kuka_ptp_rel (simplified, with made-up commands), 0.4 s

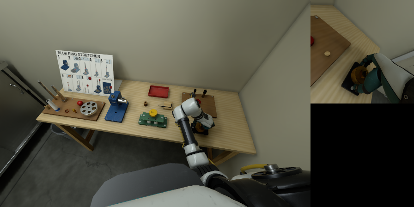R joints 8 4 86 -32 -104 102, 371 -365 850, 0 0 -100, -31 -95 0, 63, tips 15 7 124, 24 85 125, 6 86 126, -10 42 57, -22 41 52. Torso joints 448. Base. Camera 65 -19 1543, 60 -12 -79, -20 -98 0

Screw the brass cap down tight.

PTP_REL {A1 -12.46, A2 3.74, A3 13.88, A4 6.23, A5 21.84, A6 -32.27}
GRIP(65.6)
SET_ring({ring_x 0.1, ring_y -1.0, ring_z 5.2})
SET_little({little_x -0.4, little_y -0.7, little_z 4.3})
